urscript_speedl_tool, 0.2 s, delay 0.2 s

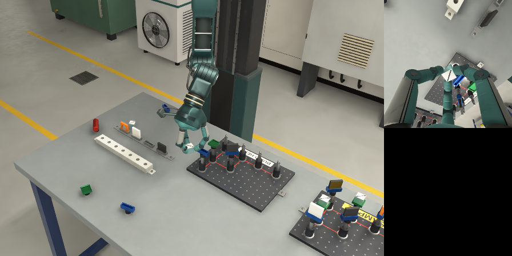R 9 784 979, 0 100 0, 60 0 80, 25, tips 0 -20 152, 18 10 152, -18 11 152. Base. Camera 1768, 1 59 81, 100 -2 0

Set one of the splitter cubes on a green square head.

speedl(in_tool([-0.065, 0.145, 0.003, -0.01, -0.02, -0.69]), a=5)
rq_move(237)
set_thumb([0.000, 0.000, 0.000])
set_index([0.000, 0.000, 0.000])
set_middle([0.000, 0.000, 0.000])
set_base([0.000, 0.000, 0.00])
